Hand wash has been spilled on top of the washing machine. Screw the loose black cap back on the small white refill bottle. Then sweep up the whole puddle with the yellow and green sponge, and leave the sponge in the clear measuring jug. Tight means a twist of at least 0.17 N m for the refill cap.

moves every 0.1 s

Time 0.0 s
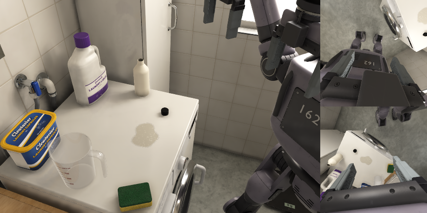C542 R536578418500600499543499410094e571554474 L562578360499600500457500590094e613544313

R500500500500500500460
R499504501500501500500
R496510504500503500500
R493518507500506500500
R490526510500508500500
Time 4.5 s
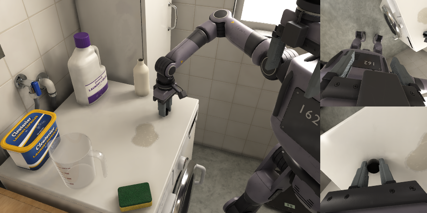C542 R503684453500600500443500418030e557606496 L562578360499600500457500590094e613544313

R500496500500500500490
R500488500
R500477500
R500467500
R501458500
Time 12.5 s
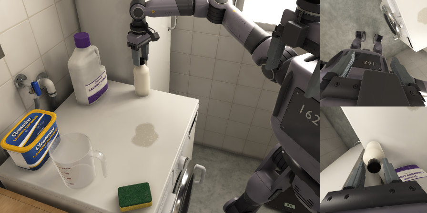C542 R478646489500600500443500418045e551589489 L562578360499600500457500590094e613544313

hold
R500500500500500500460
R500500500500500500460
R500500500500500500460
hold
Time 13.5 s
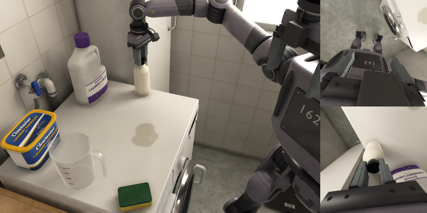C542 R478646489500600501443501418030e550589489 L562578359499600500457500590094e613544313

R500513500
R500516500
R499518501
R499520501
R500522501
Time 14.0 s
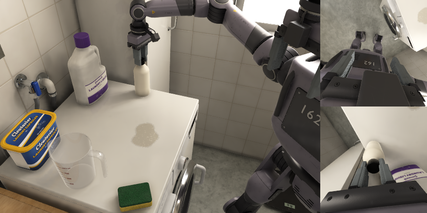C542 R478646489499600501443500418030e550589489 L563578359499600500457500590094e613544313

R500522500499502499500
R500523500499508499500
R500523500499516499500
R500524500498526499500
R500523500498534498500
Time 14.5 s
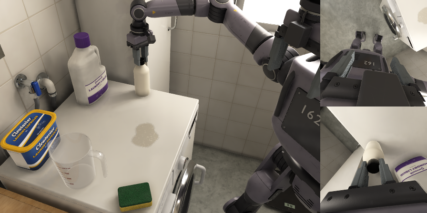C542 R478646489499600502423500436030e550588488 L563578359499600500457500590094e613544313

R500523501498541499500
R500524501498546499500
R500523500498549499500
R500523500498550499500
R500523500498550499500
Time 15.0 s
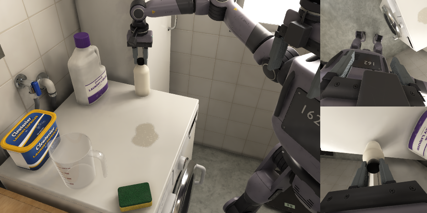C542 R478646489499600502401499513030e550586487 L563578359499600500457500590094e613544313

R500524500498550499500
R500523500498548499500
R500523500498548499500
R500524501498546499500
R500524501498545499500
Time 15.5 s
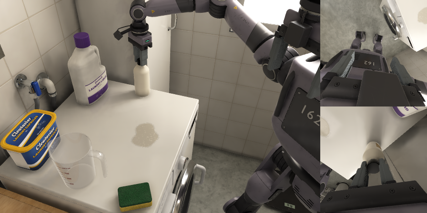C542 R478646489499600501443498582030e550583485 L563577359499600500457500590094e613544313

R500524501498544499500
R500524500499543499500
R500524500499542499500
R500523501499539498500
R500523502499530498500
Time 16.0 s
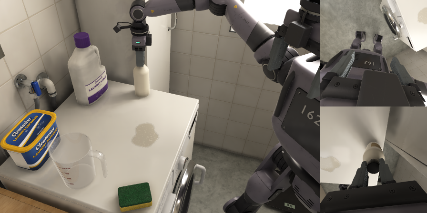C542 R478646488498600501510499599030e549579483 L563578359499600500457500590094e613544313

R501524503499520498500
R502524504499515498500
R498503502500495499500
hold
hold
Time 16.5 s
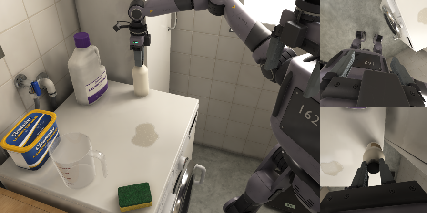C542 R477646488499600501515500599030e549579482 L562578360499600500457500590094e613545313

hold
hold
hold
R499501500500500500500
hold
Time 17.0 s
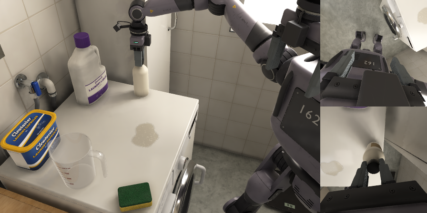C542 R477646488498600501515500599030e549579482 L562578360499600500457500590094e613545313

hold
R500501500
R500500500
hold
hold
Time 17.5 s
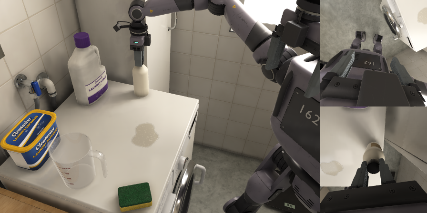C542 R477646488498600501515500599030e549579482 L562578360499600500457500590094e613545313

hold
R500500500500500500540
R500500500500500500540
R500500500500500500540
R500500500500500500540
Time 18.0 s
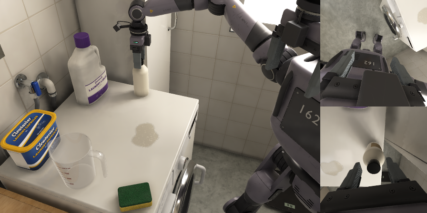C542 R477646488498600501515500599070e549579482 L562578360499600500457500590094e613544313

R500500500500500500531
hold
hold
hold
hold
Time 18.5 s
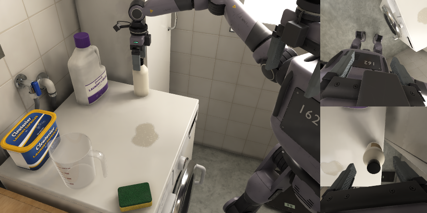C542 R477646488498600500515500599094e549579482 L562578360499600500457500590094e613544313

hold
hold
Re500506504
R500501500e501513509
Re502516511
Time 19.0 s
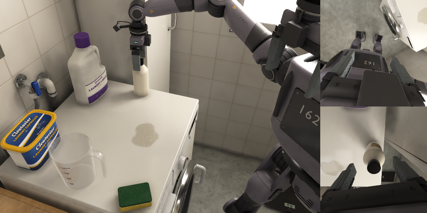C542 R477646488498600501515500599094e549581484 L562578360499600500457500590094e613545313

Re501516510
R500496500e500510506
R501488500500500499500e500502501
R502478497500500501500
R503470491500499504500
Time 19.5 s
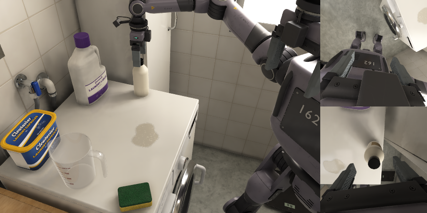C542 R477640487497600500515500599094e551584487 L562578360499600500457500590094e613545313

R505474485500498508500
R507489478501497512500e526508520
R507502473501497515500e529521525
R506506470501496518500e528517521
R506505465501495521500
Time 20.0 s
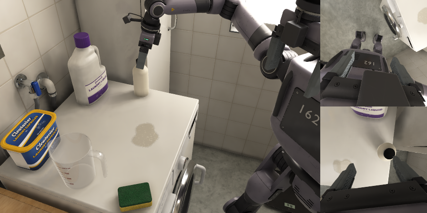C542 R480637474472596501508501600094e563588496 L562578360499600500457500590094e613545313

R509505459502495524500
R511507454501495525500
R511509450501494524500
R509510446501494520500
R507512444501494516500
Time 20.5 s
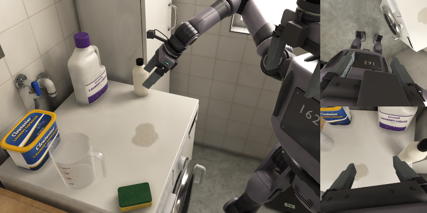C542 R485640449436577499498500600094e574584498 L562578360499600500457500590094e613544313

R504513447500495511500
R501513451499496507500
R500513456
R499513462500498501500e459586488
R499513465e464582478
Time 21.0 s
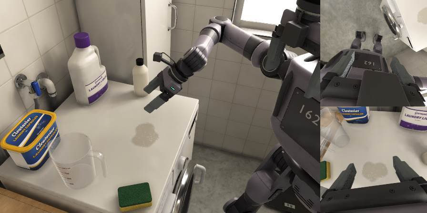C542 R486647426430571494492500600094e555612496 L562578360499600500457500590094e613544313

R499512463500498500500e467561470
R500514456500498500500e467550462
R499516449500497500500
R499518444500497500500
R500518444500497500500
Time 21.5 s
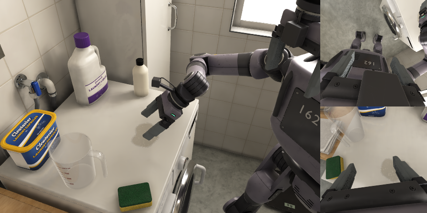C542 R486654404430571492489500599094e538639475 L562578360499600500457500590094e613545313

R500518444500497500500e478519452
R499517445500496500500e479505458
R499517446e478493462
R499517449499497500500e482493462
R499515453499497501500e486494465
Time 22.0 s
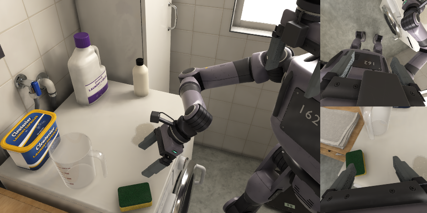C542 R485664374431571488483500599094e527642452 L562578360499600500457500590094e613545313

R500514458e490496467
R500511465500498500500e492495472
R500509472e494494478
R500507479e496496484
R500505485499499500500
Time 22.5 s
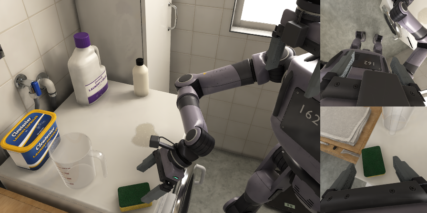C542 R485669358431571487481500598094e523640438 L562578360499600500457500590094e613544313

R500503492
hold
hold
hold
R496506500500499500500
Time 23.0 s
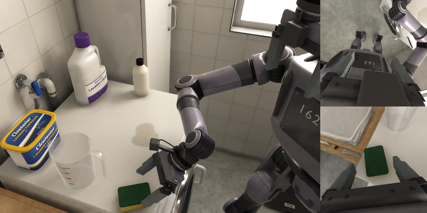C542 R485670357431571486480501598094e523640436 L562578360499600500457500590094e613544313

R491513500
R489519501
R490520501500499500500
R493519501
R497516500
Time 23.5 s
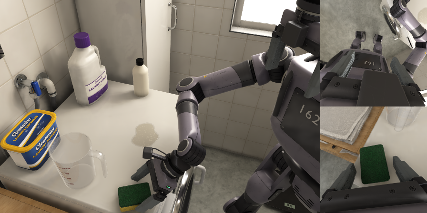C542 R481679357431571485479500598094e525643437 L562578360499600500457500590094e613544313

R499509500
hold
R500500500
hold
R500500500500500500460
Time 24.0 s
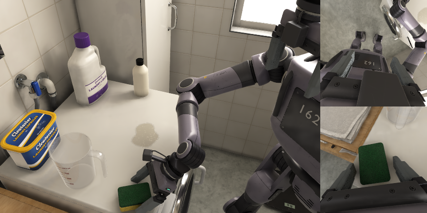C542 R481681357431571485479500598094e525644437 L562578360499600500457500590094e613544313

R500500500500500500460
R500500500500500500460
R500500500500500500460
R500500500500500500484
hold
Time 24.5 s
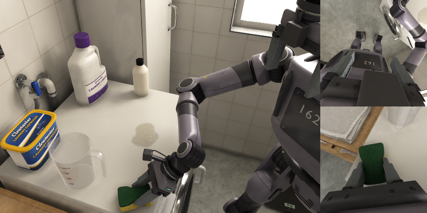C542 R481680357431571485479500598047e525644437 L562578360499600500457500590094e613544313

hold
hold
R501492501
R501483504
R504481517500502500500
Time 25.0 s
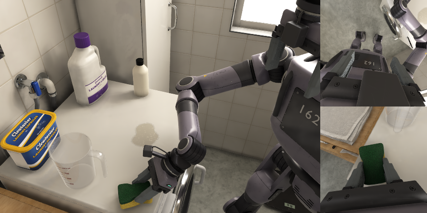C542 R481676358431571485479500598046e524642438 L562578360499600500457500590094e613544313

R507486531500505500500
R510492544500507500500
R512496551500508500500
R513500554501508500500
R513500554500508500500
